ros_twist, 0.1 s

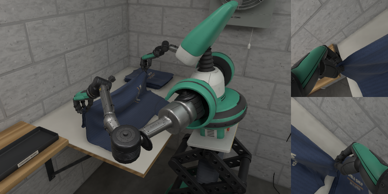R 554 -356 983, 16 2 -99, 98 13 16, 0, tips 18 38 124, 23 53 126, 8 52 126, -13 47 122, -27 49 110. L 556 256 985, 17 -4 -98, -99 0 -17, 0, tips 16 -38 124, 21 -54 126, 4 -53 125, -13 -47 122, -27 -49 110. Base. Camera -141 969 1563, 41 -78 -47, -89 -47 1

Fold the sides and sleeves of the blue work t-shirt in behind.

right_twist: {linear: {x: 0.075, y: -0.002, z: -0.059}, angular: {x: 0.01, y: -0.08, z: -0.04}}
right_gripper: {position: 0.000}
right_thumb: {thumb_x: 0.000, thumb_y: 0.000, thumb_z: 0.000}
right_index: {index_x: 0.000, index_y: 0.000, index_z: 0.000}
right_middle: {middle_x: 0.000, middle_y: 0.000, middle_z: 0.000}
right_ring: {ring_x: 0.000, ring_y: 0.000, ring_z: 0.000}
right_little: {little_x: 0.000, little_y: 0.000, little_z: 0.000}
left_twist: {linear: {x: 0.074, y: -0.003, z: -0.059}, angular: {x: -0.01, y: -0.08, z: -0.01}}
left_gripper: {position: 0.000}
left_thumb: {thumb_x: 0.000, thumb_y: 0.000, thumb_z: 0.000}
left_index: {index_x: 0.000, index_y: 0.000, index_z: 0.000}
left_middle: {middle_x: 0.000, middle_y: 0.000, middle_z: 0.000}
left_ring: {ring_x: 0.000, ring_y: 0.000, ring_z: 0.000}
left_little: {little_x: 0.000, little_y: 0.000, little_z: 0.000}
cmd_vel: {linear: {x: 0.000, y: 0.000}, angular: {z: 0.00}}
